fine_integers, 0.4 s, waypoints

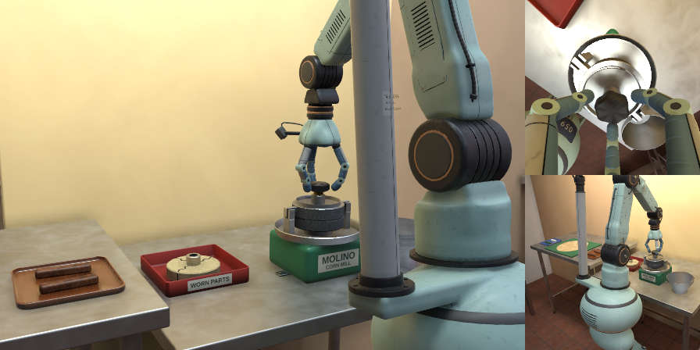R 359 13 1002, -1 -1 -100, 28 -96 1, 58, tips 0 -37 147, 32 18 146, -32 18 146. Base. Camera -623 664 1232, 87 -45 -18, -46 -89 1
35904,1332,100199,31032,4488,-99,5786,0,-3689,14657,3230,1849,14636,-3175,1838,14628,0,0,0

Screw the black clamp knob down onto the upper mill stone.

35880,1354,100214,26003,17571,-16,5800,0,-3685,14662,3242,1850,14629,-3181,1849,14621,-5,-14,1
